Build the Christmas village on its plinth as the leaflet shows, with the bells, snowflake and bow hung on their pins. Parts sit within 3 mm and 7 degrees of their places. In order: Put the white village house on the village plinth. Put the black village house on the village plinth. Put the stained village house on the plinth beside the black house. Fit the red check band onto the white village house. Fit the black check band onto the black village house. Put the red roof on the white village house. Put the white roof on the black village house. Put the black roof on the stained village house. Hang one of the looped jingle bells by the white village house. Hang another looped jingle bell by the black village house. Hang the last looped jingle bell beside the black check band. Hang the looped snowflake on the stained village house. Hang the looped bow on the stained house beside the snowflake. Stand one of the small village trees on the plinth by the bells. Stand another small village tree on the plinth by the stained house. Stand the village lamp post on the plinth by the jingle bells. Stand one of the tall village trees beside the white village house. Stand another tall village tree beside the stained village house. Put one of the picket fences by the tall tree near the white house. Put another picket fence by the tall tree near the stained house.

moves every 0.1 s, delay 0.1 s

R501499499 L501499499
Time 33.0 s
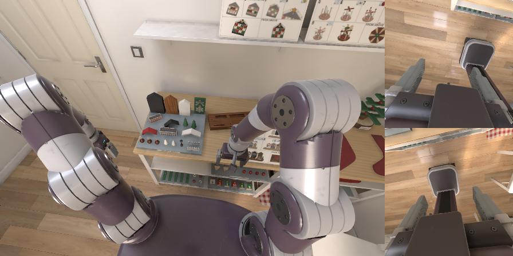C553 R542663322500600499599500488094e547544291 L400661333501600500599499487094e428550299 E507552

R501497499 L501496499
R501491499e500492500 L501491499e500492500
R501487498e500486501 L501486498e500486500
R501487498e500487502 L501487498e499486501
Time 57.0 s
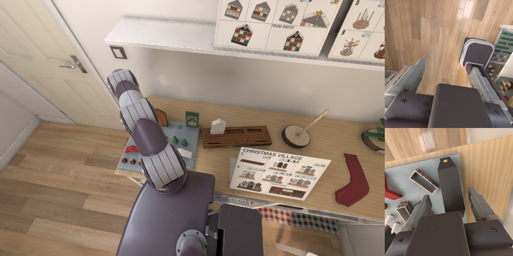C559 R415700398501600504515496599077e441596350 L393659136500600501517499599094e428547162 E420559

hold
hold
R501498499500500500460
R501499499500500500460
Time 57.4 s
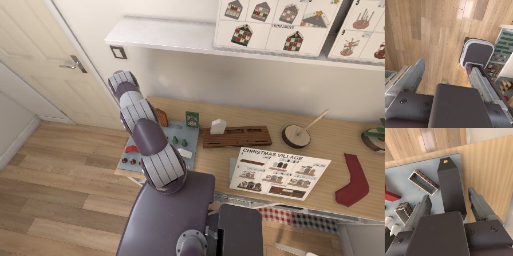C559 R415701398501600504515496599076e441598350 L393659136500600501517499599094e428547162 E420559

R501499500500500500469
hold
hold
R501499499501500500494
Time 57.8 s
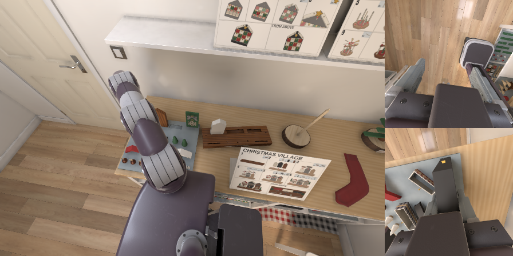C559 R415701398501600504515496599036e441598350 L393659136500600501517499599094e428547162 E420559

hold
hold
hold
R500491500
R500484500
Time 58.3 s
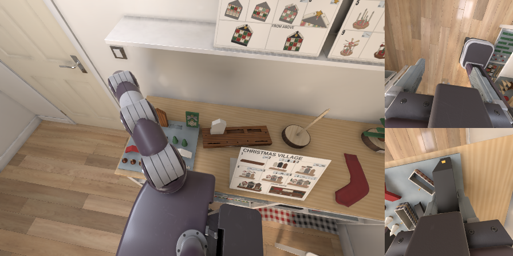C559 R415701398501600505515495599036e441597350 L393659136500600501517499599094e428547162 E420559

R500482504
R502487510
R505491521
R510493527
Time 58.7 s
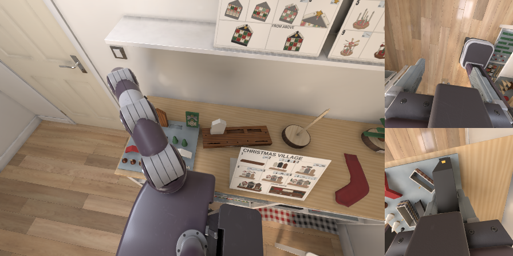C559 R415696400501600505515495599036e441595350 L393659136500600501517499599094e428547162 E420559

R517489524
R525483515
R532480505
R535482498
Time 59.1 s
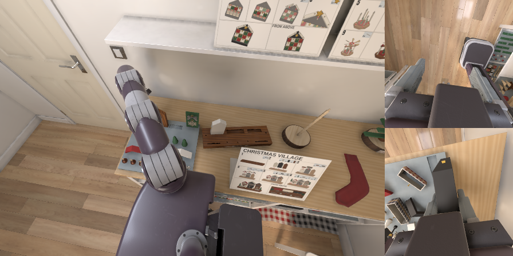C559 R421692409501600504515495599036e446597353 L393659135500600501517499599094e429547161 E420559

R538493497500499500500
R542503499
R549504503499497500500
R555499504498494500500
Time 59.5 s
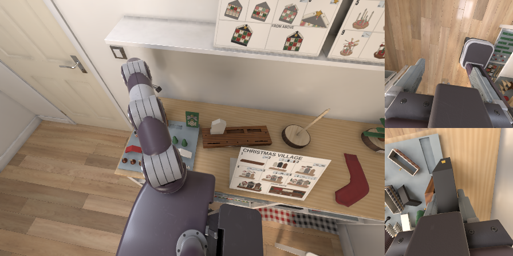C559 R436690410501600505514495599036e454590355 L393659136500600501517499599094e428547162 E420559

R558494502498492500500
R559492497498491500500
R559491495498491499500
R558492493498492499500
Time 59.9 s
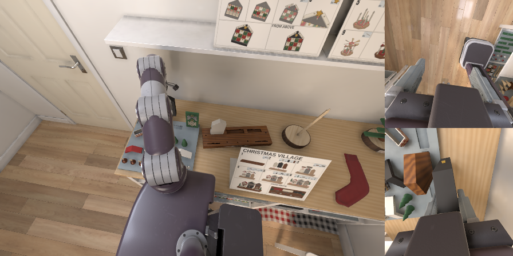C559 R459689411499600502503498600036e468586357 L393658136500600501517499599094e428547161 E420559

R557495491
R557498489500500500500
R557499487501503500500
R557499487501504499500
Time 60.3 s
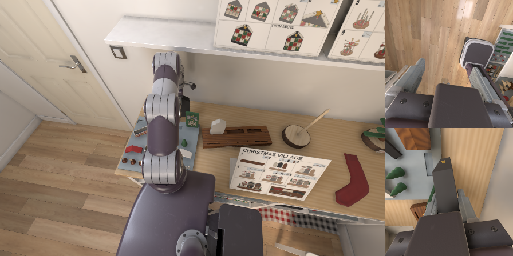C559 R483688408499600500497500600036e482583356 L393659136500600501517499599094e428547161 E420559

R557500486501504499500
R557500487501505499500
R557499487501505499500
R556499486501505499500
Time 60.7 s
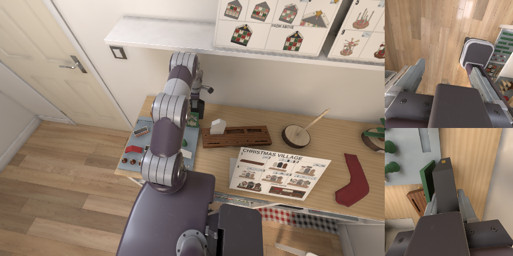C559 R506688403499600502503498600036e496581354 L393659136500600501517499599094e428547162 E420559

R555500487501505499500
R551500488501505499500
R542499490501504499500
R531499492501503499500
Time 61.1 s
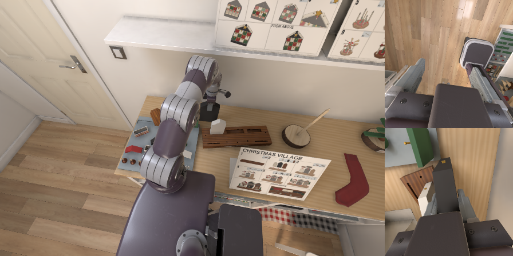C559 R529689398500600503509497599036e509583350 L393658136500600501517499599094e427547162 E420559

R517498496
R505498498
hold
hold
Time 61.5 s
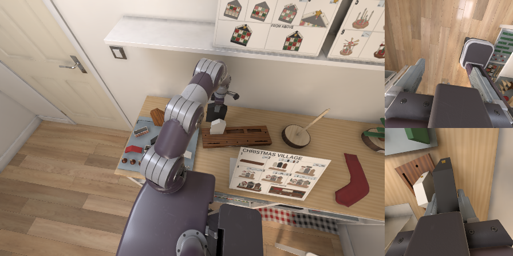C559 R537689397501600504512496599036e513584349 L393658136500600501517499599094e427547162 E420559

hold
hold
hold
R499497499
R498497499
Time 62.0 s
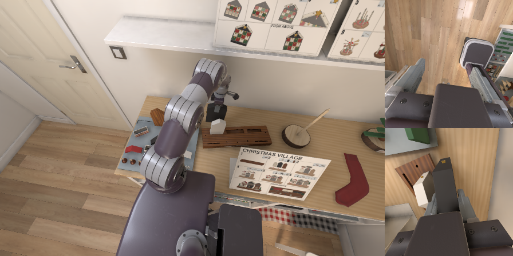C559 R537689397501600504512496599036e513584349 L393658136500600501517499599094e427547162 E420559

hold
hold
R500498499
B496500500
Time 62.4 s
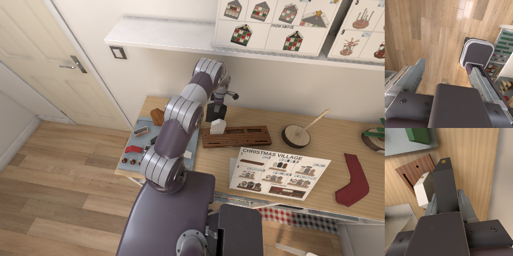C559 R537689397501600504512496599036e513584349 L393658136500600501517499599094e428547162 E420559

B484501501
B469502503
B456503504
B450503505
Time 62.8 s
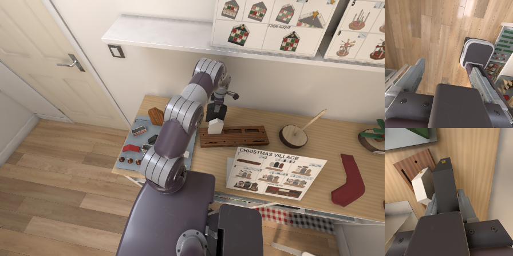C559 R539689396501600504512496599036e516584348 L394659135501600501517499598094e431547161 E420559

B452503504
B462502503
B477501502
hold
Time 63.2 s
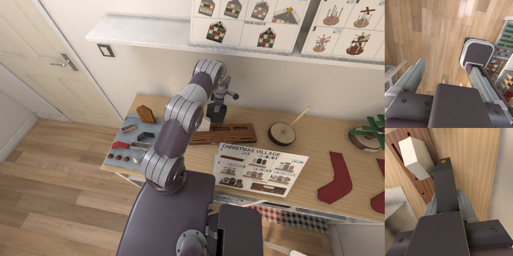C559 R535689397500600504512496599036e508584350 L391658136499600501517499599094e423547163 E420559

hold
hold
hold
hold
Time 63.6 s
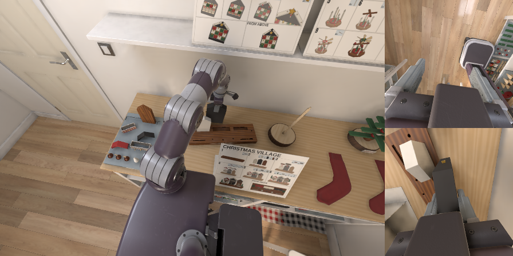C559 R538689396501600504512496599036e515584348 L393659136500600501517499599094e429547161 E420559

hold
hold
hold
hold
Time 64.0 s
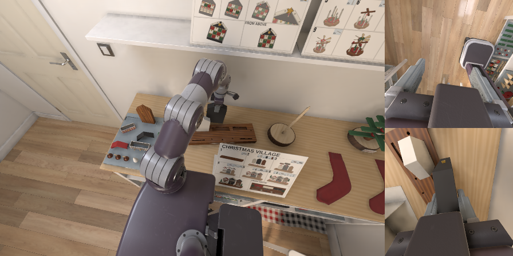C559 R537689397501600504512496599036e512584349 L392658136500600501517499599094e427547162 E420559

R506499492499497500500
R516501484499494500500
R523502477498491500500
R525503475497490500500
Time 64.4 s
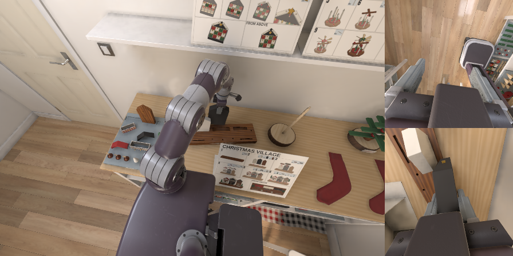C559 R541690392501600503506497600036e515584347 L393659136500600501517499599094e428547161 E420559

R520504479498492500500
R513504486499495500500
R505502493
hold
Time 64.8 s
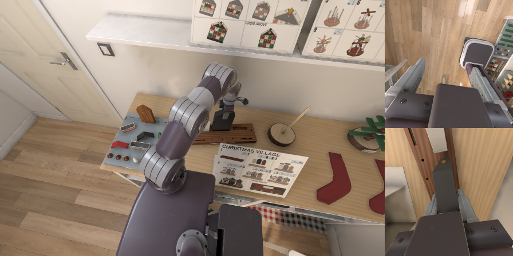C559 R549692385500600500496500600036e520585344 L393658136500600501517499599094e427547162 E420559

hold
hold
hold
R500498499
R500499499
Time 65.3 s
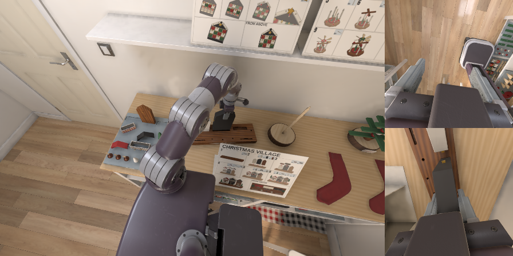C559 R549693385500600500496500600036e521585344 L393658136500600501517499599094e427547162 E420559

R500501499
R501502500
R501503500
R501503499
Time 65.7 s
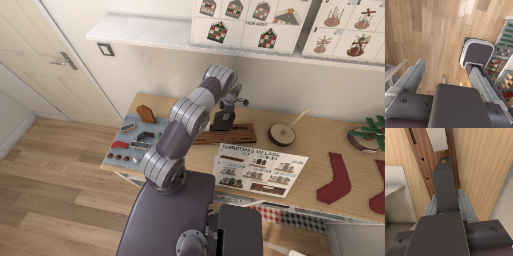C559 R549694385500600500496500600036e521587344 L393658136500600501517499599094e427547162 E420559

R500503499
R499503499
R499503499
R499503499
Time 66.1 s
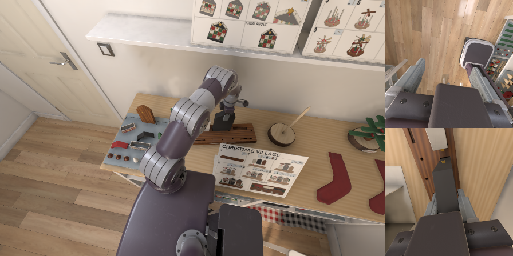C559 R549696385500600500496500600036e522588345 L393658136500600501517499599094e427547162 E420559

R500503499
R500503500
R499504499
R499503499
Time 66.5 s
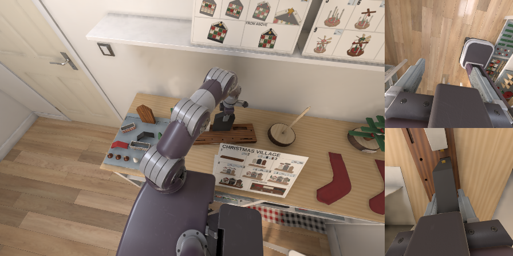C559 R550698385500600500496500600036e522590345 L393658136500600501517499599094e427547162 E420559

R499500499500500500500
hold
hold
R499501499500500500516
